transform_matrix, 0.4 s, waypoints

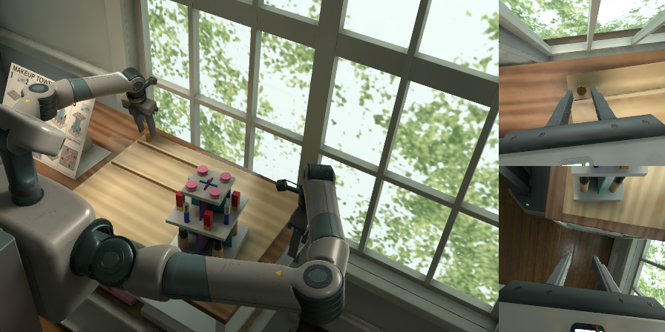R 494 -480 208, 0 10 -99, 100 0 0, 51. L 837 318 60, 21 0 -98, 0 -100 0, 45. Base. Camera -517 -853 1372, 68 36 -64, 50 -86 5
right matrix: -0.001 1.000 0.001 0.494 0.995 0.000 0.100 -0.480 0.100 0.001 -0.995 0.208; gripper: 0.051
left matrix: 0.977 0.003 0.213 0.837 0.002 -1.000 0.001 0.318 0.213 -0.001 -0.977 0.060; gripper: 0.045
base: 0.000 0.000 0.000

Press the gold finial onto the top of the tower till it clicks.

left matrix: 0.977 0.003 0.214 0.842 0.002 -1.000 0.001 0.319 0.214 -0.001 -0.977 0.034
